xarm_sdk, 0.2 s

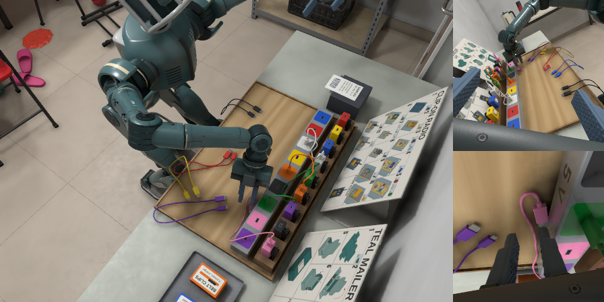R 561 -305 51, 12 -44 -89, 97 25 0, 25. L 477 287 305, -7 -98 -19, -77 18 -61, 110. Base. Camera 774 -768 1081, -29 47 -84, 85 52 0
right.set_servo_cartesian([561.4, -305.1, 51.0, 179.8, 26.9, 104.3])
right.set_gripper_position(190)
left.set_servo_cartesian([477.0, 287.1, 304.6, -107.6, -50.2, -170.7])
left.set_gripper_position(850)
base.move(0.0, 0.0, 0.0)

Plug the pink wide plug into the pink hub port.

right.set_servo_cartesian([561.9, -305.4, 35.7, 179.8, 27.7, 103.8])
left.set_servo_cartesian([476.9, 287.0, 304.8, -107.5, -50.2, -170.7])
base.move(0.0, -0.1, 0.0)
